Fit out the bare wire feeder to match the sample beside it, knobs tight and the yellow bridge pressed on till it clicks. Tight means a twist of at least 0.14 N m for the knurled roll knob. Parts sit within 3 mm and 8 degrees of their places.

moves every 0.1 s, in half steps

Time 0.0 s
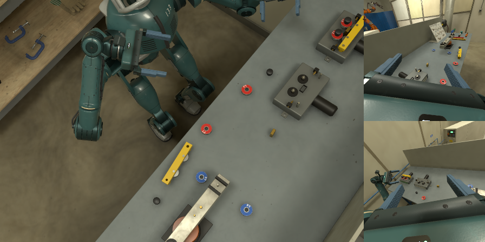C568 R465736393596529492490507401110e394780355 L559781453495516401406534510110e536842517

hold
R500494500 L500494500
R500480500e500480500 L500480500e500482500
R500466500e500464500 L500464500e500464500
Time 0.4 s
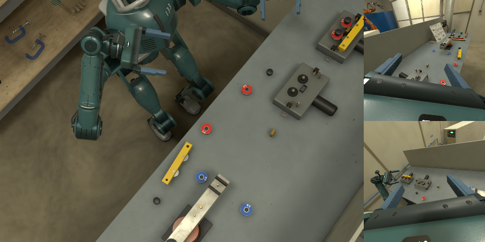C568 R466733393596529492490507401110e394778355 L559777453495516401406534510110e536840517

R499454502e502456501 L500454500e502456501
R500452500e503454502 L500452500e504454501
R500456500e502456501 L500456500e503456500
R500466500e498464499 L500466500e496464499
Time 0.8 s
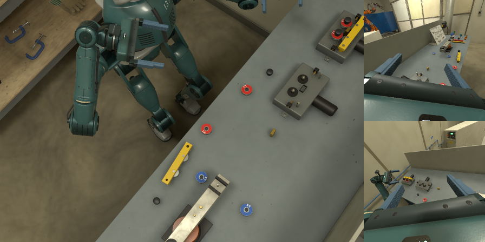C568 R465723393596529493490507401110e394768355 L559767453495516401406534510110e537830517

R500480500e494476498 L500480500e490478500
hold
hold
hold
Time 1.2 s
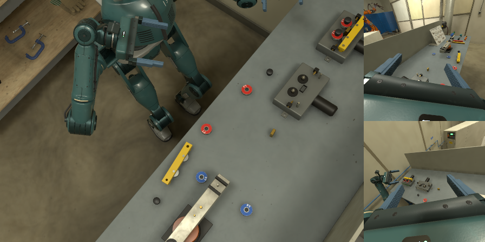C568 R465722393596529492490507401110e393765355 L559766453495516401406534510110e535827517

hold
hold
B501501501
B503505503
B507512505
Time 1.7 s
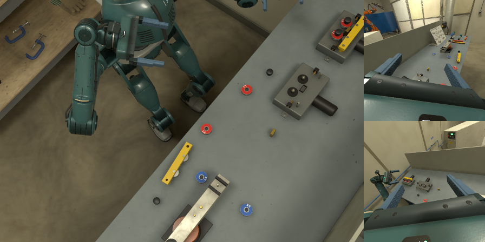C568 R466721393596528493490507401110e395765355 L560766454495516401406534510110e536827518

B510518507
B513523510
B516527513
B518530514
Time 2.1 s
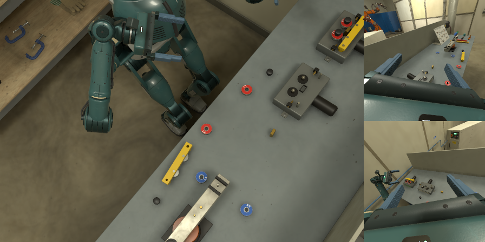C568 R480721397596528496493507400110e410765356 L571766460498516401406534507110e546827524

B519532515
B520534516
B520535516
B520534516
